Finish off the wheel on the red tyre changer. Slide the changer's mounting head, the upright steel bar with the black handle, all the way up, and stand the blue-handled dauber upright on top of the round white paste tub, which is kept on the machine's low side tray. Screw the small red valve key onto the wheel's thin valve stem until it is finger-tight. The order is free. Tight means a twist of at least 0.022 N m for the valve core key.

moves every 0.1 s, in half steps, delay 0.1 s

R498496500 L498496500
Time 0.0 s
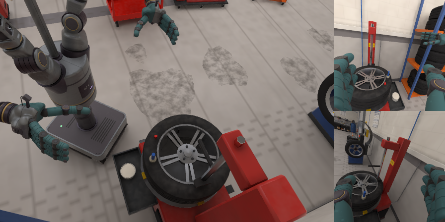C559 R426715351597515483488469406202t500381732i537616735m500616735r463616735e317630448 L507732520513507401402486487202t500620732i537383734m500383734r463383734e420643597

R498498502 Li500497499r500497499
Li500483493r500483493
L496498502i500472487r500472487
Li500462478r500462478
Li500473482r500473482
Li500481486r500481486
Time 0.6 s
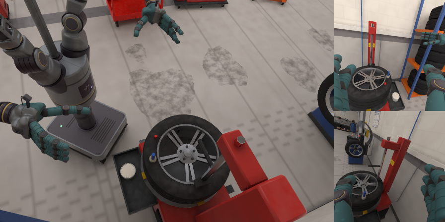C559 R426715351597515483488469406202t500381732i537616735m500616735r463616735e317630448 L507732520513507401402486486202t500620732i537350718m500383734r463350718e420643597

Li500490492r500490492
L498496500
Lt500499500m500501500
L496502488508498504500t500494500m500506500
L493514470520496513500t500488500m500512500
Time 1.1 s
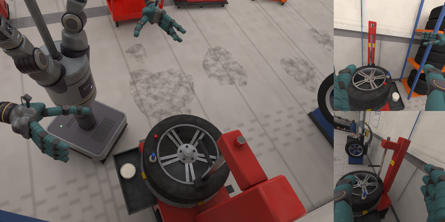C559 R426715351597515483488469406202t500381732i537616735m500616735r463616735e317630448 L507732520513507401402486486202t500619732i537338709m500384735r463338709e420643597

R496496500 L490520454531494519500t500489500m500512500
L488522448537492521500t500490500m500511500
L490526442539490519500t500493500m500511500
L490534432539490517500t500494500m500511500
L489544418537488515500t500494500m500511500
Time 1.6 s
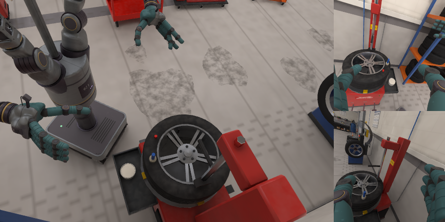C559 R425715351597515483488469406202t500381732i537616735m500616735r463616735e317630448 L506739508514535407407474476173t500604733i537338709m500403735r463338709e408638596

L487548408536488511500t500493499m500511500
L485552404534488509500t500492499m500511500
L485554402532488507500t500492499m500511500
L485556400528486505500t500492500m500512500
L485556400524488501500t500491500m500512500
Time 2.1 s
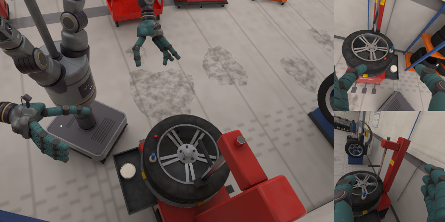C559 R426715351597515483488469406202t500381732i537616735m500616735r463616735e317630448 L503754484516562423413472460146t500593732i537338709m500419735r463338709e406636592

L485556400520488497500t500491500m500512500
L485558400518488495500t500490500m500512500
L483558401514488496500t500490500m500512500
L483558403512488494500t500490500m500512500
L485560402508490492500t500490500m500512500
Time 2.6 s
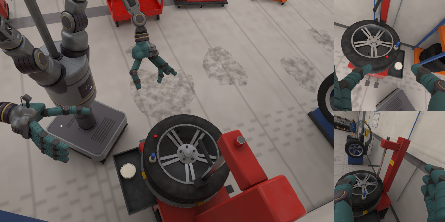C559 R426715351597515483488469406202t500381732i537616735m500616735r463616735e317630448 L501771459524573436418480447115t500581732i537338709m500438735r463338709e418637580

L485560400506490492500t500490500m500512500
L485560402504488490500t500490500m500512500
L483558401502488490500t500489500m500512500
L483558405500488488500t500488500m500511500
L483558403498488488500t500488500m500505500
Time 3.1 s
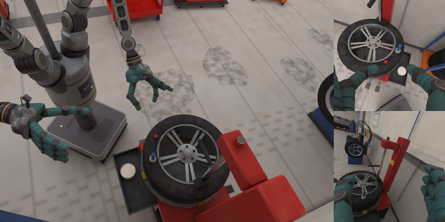C559 R425715351597515483488469406202t500381732i537616735m500616735r463616735e317630448 L499787433535575443422489438083t500566732i537338709m500455735r463338709e433642557

L485560402498488488500t500488500m500504500
L485562402496488488500t500488500
L485562402494488486500t500488500
L485562402492488486500t500488500e546578376
L485564402492488486500t500497499i500498498m500506499r500498498e534584371
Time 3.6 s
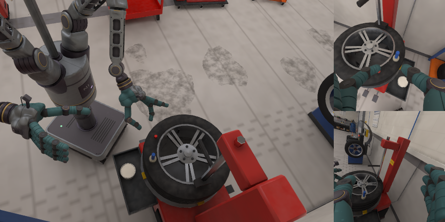C559 R426715351597515483488469406202t500381732i537616735m500616735r463616735e317630449 L496803408549570447429496430061t500549732i537338709m500461735r463338709e449656531

L489566406492488486500t500491497i500502502m500518495r500502502
L497572412490486486500t500496500i500497497m500499500r500498497
L511578420490486486500t500493499i500499499m500504499r500499499
L528586433492486490500t500499501i500495495m500490502r500494495
L544588445498486494500t500500501i500495495m500494501r500496496
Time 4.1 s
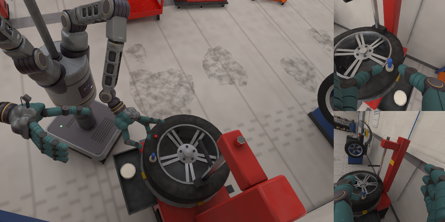C559 R425715351597515483488469406202t500381732i537616735m500616735r463616735e317630449 L497822385562561451438499421045t500541731i537340711m500467733r463342712e454678499

L541566467500490498500r500495495
L520530485i500494494
L502502502
L496494506500502500500
Li500494494
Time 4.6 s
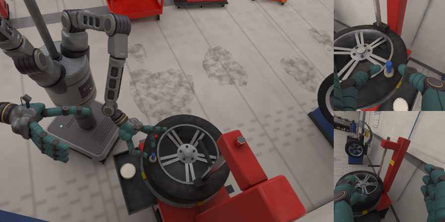C559 R425715351597515483488469406202t500381732i537616735m500616735r463616735e317630449 L504833379566560455443500418052t500541732i537340710m500462734r463336707e456692487

hold
hold
hold
L500494506
hold
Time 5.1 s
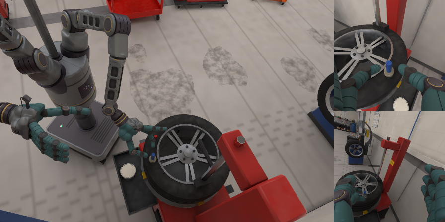C559 R426715351597515483488469406202t500381732i537616735m500616735r463616735e317630449 L504833379566560455443500418052t500541732i537340710m500462734r463336706e456692487

hold
hold
L506518498t500497500i500496496m500502500
L512538492t500495500m500504500
L518552487t500495500
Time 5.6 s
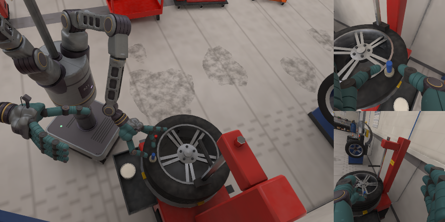C559 R425715351597515483488469406202t500381732i537616735m500616735r463616735e317630449 L504834379565560455443500418051t500541732i537340710m500462734r463336706e456693487

L520546485t500495500m500504500
L524536485t500499500m500501500
L526524487t500495498i500497497m500508498r500504503
L516512493t500499500i500495495m500501500r500499500
Lt500496499i500495496m500504499r500501501
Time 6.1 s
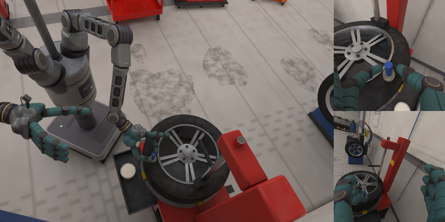C559 R426715351597515483488469406202t500381732i537616735m500616735r463616735e317630449 L511846374566560455443501418037t500534731i537342712m500469733r463338708e458704482

Lt500492498i500499499m500510497r500506505
Lt500499500i500494495m500501500r500500501
Lt500503501i500494494m500497502r500498498
L500496502i500494494r500495496
Li500494495
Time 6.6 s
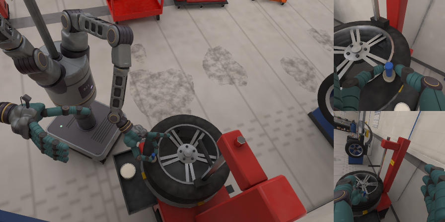C559 R425715351597515483488469406202t500381732i537616735m500616735r463616735e317630449 L511846374566560455443500418034t500532731i537340711m500471734r463338708e459704482

Li500496496
L498494502i500496496
Li500495495
L498496502
Li500494494
Li500494494
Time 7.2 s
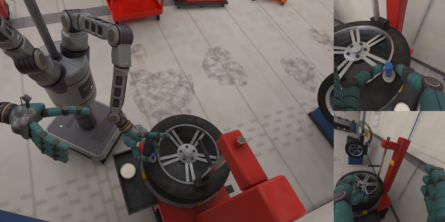C559 R425715351597515483488469406202t500381732i537616735m500616735r463616735e317630449 L511846374566560455443500418037t500534732i537340711m500469735r463335706e459704482

Lt500495500i500495496m500506500
Lt500489500m500511500
Lt500489500m500511500
Lt500498500m500503499r500501501
Lt500495498i500503503m500509496r500506505
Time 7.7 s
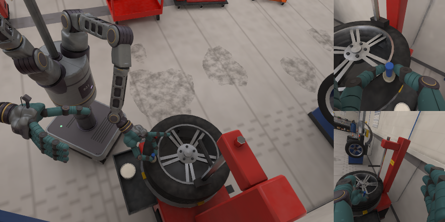C559 R425715351597515483488469406202t500381732i537616735m500616735r463616735e317630449 L511846374566560455443500418021t500526732i537336707m500477735r463335706e459704482

Lt500492496i500509508m500516493r500510508
Lt500488496i500510508m500518494r500510508
Li500511509m500516494r500510508
L490480502i500510508r500510507
L476454503i500510507r500511507
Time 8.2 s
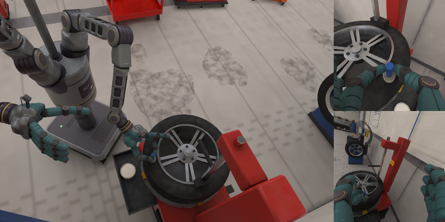C559 R425715351597515483488469406202t500381732i537616735m500616735r463616735e317630449 L511846374566560455443500418018t500526731i537347716m500480733r463348716e459704482

L448442504500496500500i500510507r500511507
L418456505500490500500r500511507
L394478501500486500500i500507505r500511506
L386490500500484498500i500505503r500511506
L384498500502482498500i500502501r500511505
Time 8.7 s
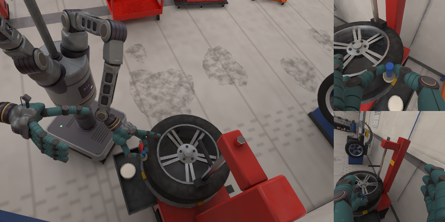C559 R425715351597515483488469406202t500381732i537616735m500616735r463616735e317630449 L493837374568560458448499415018t500525731i537359725m500479733r463365727e451696480

L382500502502482498500i500498499r500509505
L388514502500482500500
L398538503500484500500
L422568503500488500500
L454592502
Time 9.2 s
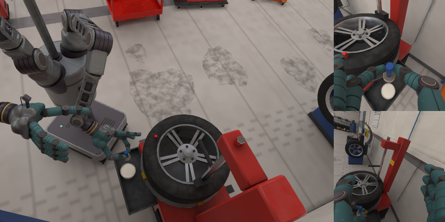C559 R425715351597515483488469406202t500381732i537616735m500616735r463616735e317630449 L466842374573561468461500408018t500525731i537361726m500479733r463375732e436700465

L482606503
L496610504
L498608504500502500500
L498608502
L498610502
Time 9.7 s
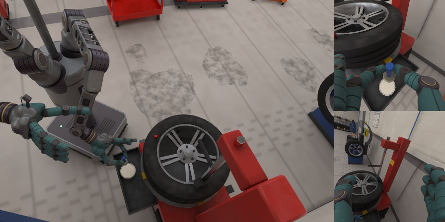C559 R426715351597515483488469406202t500381732i537616735m500616735r463616735e317630449 L463870374574560471463501407018t500525731i537360726m500479733r463375733e430722454

L498610502
L500608504
L502606504
L506602504
L506594506
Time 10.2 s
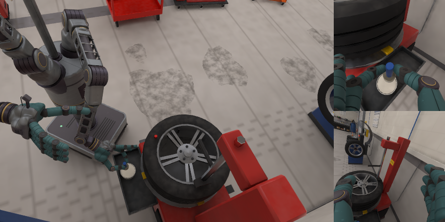C559 R426715351597515483488469406202t500381732i537616735m500616735r463616735e317630449 L463898374575560471463501407018t500525731i537360726m500479733r463375733e427747449

L510588508
L512588508
L510568506
L504532504
L500502502
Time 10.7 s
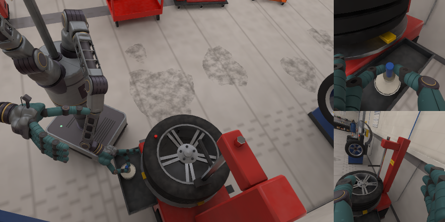C559 R426715351597515483488469406202t500381732i537616735m500616735r463616735e317630449 L465920375575560471463501407018t500525731i537360726m500479733r463376733e423769450

hold
hold
L498522510
L495544518
L493550518
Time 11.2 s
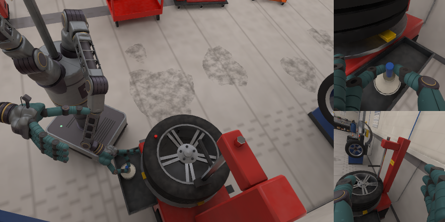C559 R425715351597515483488469406202t500381732i537616735m500616735r463616735e317630449 L465923376574561470462501407018t500525731i537360726m500479733r463376733e424770450

L496532508
L498514504t500489496m500515495
hold
hold
hold
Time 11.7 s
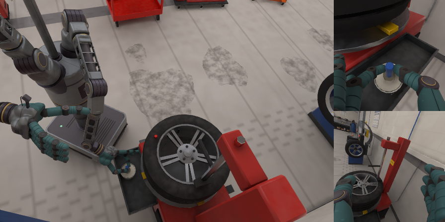C559 R425715351597515483488469406202t500381732i537616735m500616735r463616735e317630449 L464929377574560470462500408018t500525731i537360726m500479734r463376733e422778451

hold
Lt500492497i500498499m500511496
Lt500498499i500499500m500503499
Lt500501500m500499500
Lt500502500i500501501m500499500
Lt500502500m500499500
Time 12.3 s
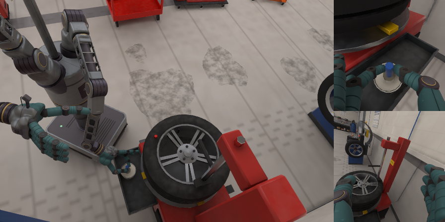C559 R425715351597515483488469406202t500381732i537616735m500616735r463616735e317630449 L465929377574560470462500408020t500526731i537361727m500478734r463376733e422777451

L498498502t500503500m500498500
Lt500507500i500493495m500493500r500491495
Lt500509500i500487491m500490500r500478488
Li500487491r500470482
Li500487490r500476484
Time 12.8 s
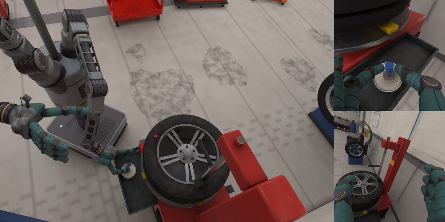C559 R425715351597515483488469406202t500381732i537616735m500616735r463616735e317630449 L464929377574560470462500408033t500532731i537356723m500471734r463367728e422778451

Li500491492r500482486
Li500490492r500489491
L496492504i500492493
L484480509i500494495r500496497
L466460515i500497497
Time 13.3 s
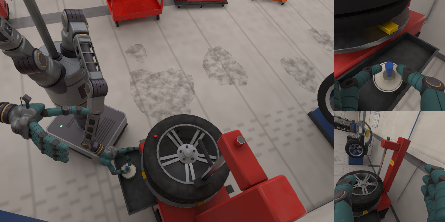C559 R425715351597515483488469406202t500381732i537616735m500616735r463616735e317630449 L464929378574560470462500408042t500536731i537339709m500466734r463337708e422777451

L449434522
L443424524
L462446515
L486478506
hold
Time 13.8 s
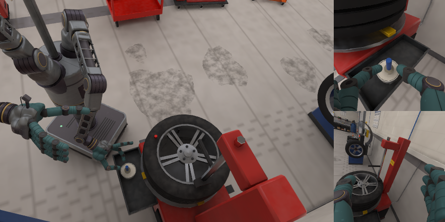C559 R425715351597515483489469406202t500381732i537616735m500616735r463616735e317630449 L453916382573561469461500408042t500536731i537336707m500466734r463336707e423764449

hold
L500488502
L500448500t500495500m500506500
L500404496t500489500m500511500
L502376494m500512500
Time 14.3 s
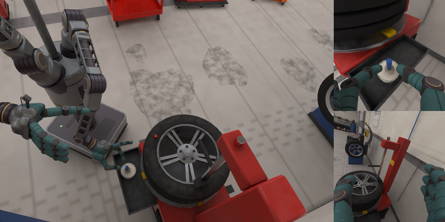C559 R425715351597515483488469406202t500381732i537616735m500616735r463616735e317630449 L453914382574560470462500408041t500536731i537336707m500467734r463336707e423762448

L504376494t500489500m500510500
L504376494t500496500m500505500
L504378494t500496500m500503500
L502376492t500499500m500503499
L504376494t500496499i500505505m500508497r500503503
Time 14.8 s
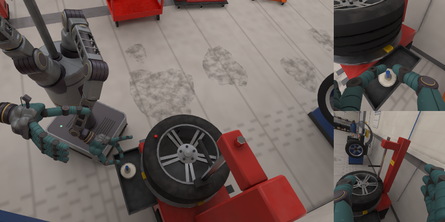C559 R426715351597515483489469406202t500381732i537616735m500616735r463616735e317630449 L454883380573561469461500408016t500524731i537336707m500480735r463336707e429735451

L504374494t500501500i500499500m500501500r500501500
L504376494t500496499i500504503m500506498r500502502
L512378496t500500501i500498498m500496502r500498498
L524382499t500499500i500499499m500502500r500499500
L552398508500506498500t500500501i500496496m500496502r500499499
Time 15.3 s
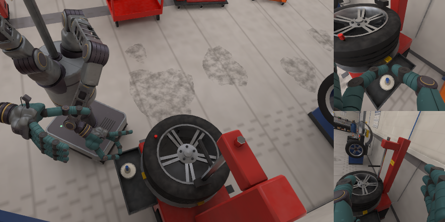C559 R425715351597515483489469406202t500381732i537616735m500616735r463616735e317630449 L455853377573561469461500408008t500521731i537342712m500485733r463336707e431710458

L581420517500514498500i500494494
L607442526498520498500
L615456530498522498500i500494494
L615462530498522498500i500494494m500499500
L613464530498520500500i500494494
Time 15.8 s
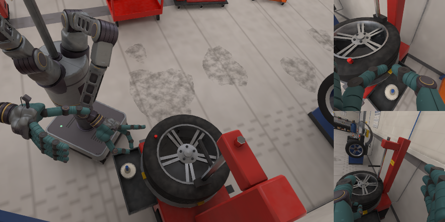C559 R426715351597515483489469406202t500381732i537616735m500616735r463616735e317630449 L476835381569560460450500414011t500521732i537341712m500482735r463336707e444692476

L613462530498520500500i500494494
L613462530498520498500
R498496504 L615462530498520498500
L613462528498520500500i500493494
L615462528498520500500i500493494
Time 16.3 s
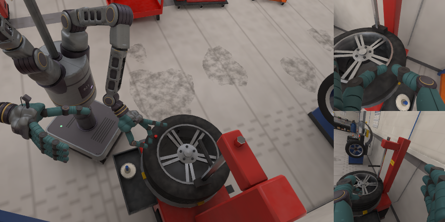C559 R425715351597515483489469406202t500381732i537616735m500616735r463616735e317630449 L501827387562559448436500423012t500521732i537343713m500481735r463336707e459684498

L615462528498522500500
L615462528498522498500i500497497
L615460530498522498500
L613462528498522500500
L617460528496520500500
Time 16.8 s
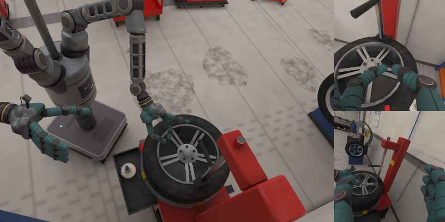C559 R425715351597515483489469406202t500381732i537616735m500616735r463616735e317630448 L533818394551558437422500438012t500521732i537337707m500481735r463336707e471683521

L615462528496520498500
L615462526496522498500
L611458514496522498500
L604454497496522498500
L577456463496520498500
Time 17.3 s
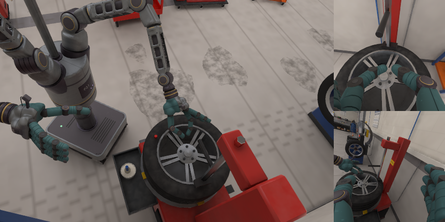C559 R425715351597515483489469406202t500381732i537616735m500616735r463616735e317630448 L561810399538558428411500453012t500521732i537336707m500481735r463336706e483695542

L552460442494516498500
L522472449494508498500
R496496502 L507486480496502496500
hold
R496494506 L496494504
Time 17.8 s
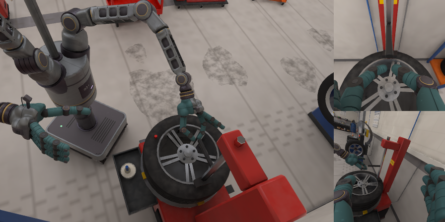C559 R426715351597515483489469406202t500381732i537616735m500616735r463616735e317630449 L574803391528558423406499465012t500521732i537336707m500481735r463336706e488707540

hold
L506498486498498500500t500495500m500505500
L519502457
R498498502 L526502435t500495500m500505500
L528498427t500495500m500506500
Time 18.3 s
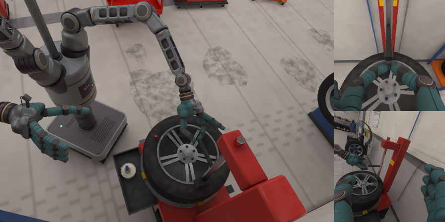C559 R425715351597515483488469406202t500381732i537616735m500616735r463616735e317630449 L575803387529556422406499465006t500518732i537336707m500484735r463336706e488710537

L522488437t500495500m500505500
L515472455t500498499m500504498r500501500
L509456478t500489495i500506505m500517492r500504504
R498494506 L502448494t500493497i500510508m500511495r500510508
L500432500t500492497i500510508m500511496r500510508
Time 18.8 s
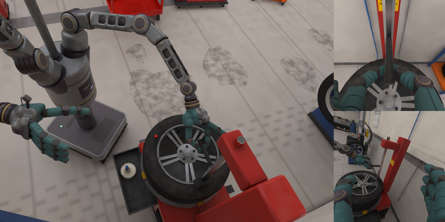C559 R426715351597515483488469406202t500381732i537616735m500616735r463616735e317630449 L580801374528557423406499465000t500514732i537337707m500490734r463337708e486716522

L500398500t500482492i500510508m500526487r500510508
L502366500t500472486i500510507m500541477r500510507
R488492508 L498338504t500471485i500511507m500541476r500511507
R490494506 L498346504i500511507r500511507
L500362506t500473486i500511507r500511507
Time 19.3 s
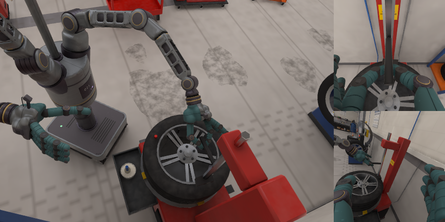C559 R426715351597515483488469406202t500381732i537616735m500616735r463616735e317630449 L580787373529558423406499465000t500514732i537353720m500489735r463353720e482706522

L500390504i500511506r500511506
L500406506i500511506r500511506
L498424506i500511506r500511506
L498440506i500509504r500509505
hold
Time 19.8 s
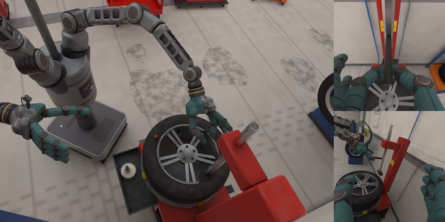C559 R426715350597515483488469406202t500381732i537616735m500616735r463616735e317630449 L580770373529559424407499464000t500513732i537370729m500489735r463369729e478697520

hold
hold
L502480500t500479490m500532483
L500500504t500493497m500511495
L493506524t500501500m500499500r500499500
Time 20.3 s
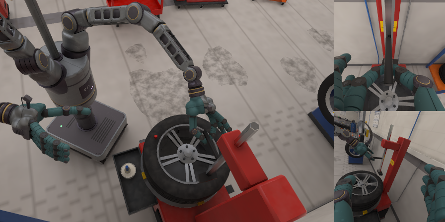C559 R426715351597515483489469406202t500381732i537616735m500616735r463616735e317630449 L580771373529558424407500464000t500513732i537376732m500490734r463375732e479697521

L484510551t500502500m500498500
L471508585t500503500m500498500
L462510607502502504500t500502500m500498500r500501500
L458514607511504516500t500505500i500493497m500494500r500494496e498466572
L457522595519504529500t500511499i500480490m500489500r500480488e491474530
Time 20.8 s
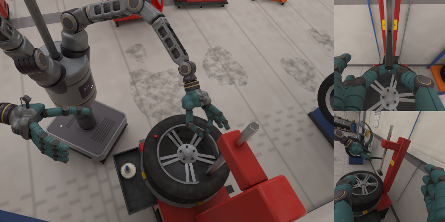C559 R426715351597515484489469405202t500381732i537616735m500616735r463616735e317630448 L576771386531555423407501463002t500517733i537376732m500487735r463374732e479690536

L448542568527502535500t500515500i500478488m500485500r500478487e486480486
R500500498 L440562548531500537500t500515500i500478487m500485500r500478486
L429580530533498533500i500481486r500482488
L427586524533496531500i500484487r500485489
L421592521535492529500i500489491r500490492
